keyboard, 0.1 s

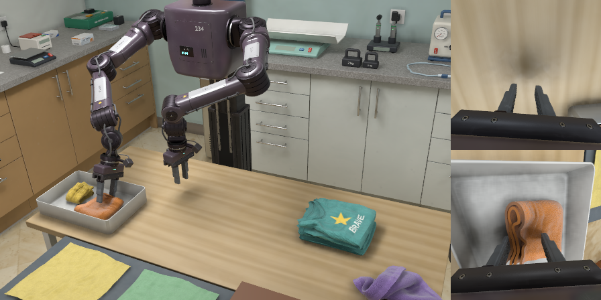R -470 943 1437, -19 92 -34, -43 -39 -81, 55. L -209 925 1518, 0 100 0, -62 0 -79, 32. Base. Camera 985, -2 47 88, 100 5 0

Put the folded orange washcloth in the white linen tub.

R> w1 i1 l1 z19
